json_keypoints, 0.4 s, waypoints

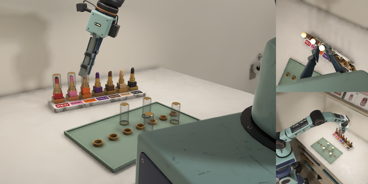R 703 41 109, 19 29 -94, 83 -56 0, 24. Camera -92 263 328, 84 -43 -34, -44 -90 4
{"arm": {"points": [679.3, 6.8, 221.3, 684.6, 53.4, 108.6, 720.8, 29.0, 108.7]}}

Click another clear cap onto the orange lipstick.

{"arm": {"points": [680.2, 6.6, 215.7, 678.3, 57.3, 103.0, 727.4, 24.7, 103.0]}}
